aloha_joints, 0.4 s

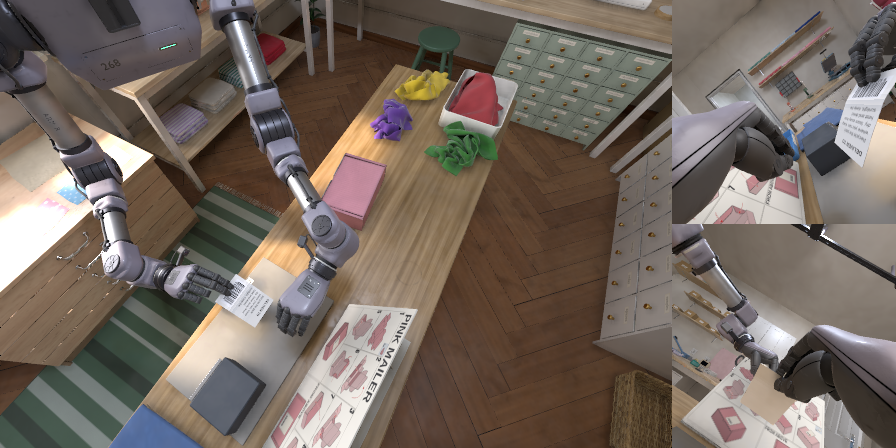R joints -1 6 94 115 -43 -102, 531 -80 987, 69 62 -38, 28 25 93, 0, tips 15 42 124, 21 54 125, 5 52 125, -12 43 55, -28 40 51. L joints 40 -6 55 63 -64 -75, 668 3 974, 24 -52 -82, -35 74 -57, 0, tips 14 -42 123, 21 -51 126, 5 -50 125, -11 -51 121, -29 -52 110. Torso joints 558. Base. Camera 856 38 1669, -44 24 -87, 51 86 -2
[0.691, -0.108, 0.959, 1.094, -1.124, -1.315, 0.00, 0.014, -0.042, 0.123, 0.021, -0.051, 0.126, 0.005, -0.050, 0.125, -0.011, -0.051, 0.121, -0.029, -0.052, 0.110, -0.016, 0.101, 1.638, 2.004, -0.747, -1.784, 0.00, 0.015, 0.042, 0.124, 0.021, 0.054, 0.125, 0.005, 0.052, 0.125, -0.012, 0.043, 0.055, -0.028, 0.040, 0.051, 0.558, 0.000, 0.000, 0.000]

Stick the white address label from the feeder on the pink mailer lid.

[0.689, -0.107, 0.963, 1.095, -1.125, -1.314, 0.00, 0.015, -0.044, 0.123, 0.021, -0.049, 0.125, 0.005, -0.049, 0.125, -0.011, -0.051, 0.121, -0.029, -0.052, 0.110, -0.018, 0.099, 1.639, 2.003, -0.746, -1.785, 0.01, 0.016, 0.050, 0.121, 0.021, 0.051, 0.124, 0.005, 0.048, 0.123, -0.012, 0.043, 0.055, -0.027, 0.039, 0.051, 0.558, -0.065, 0.101, 0.039]
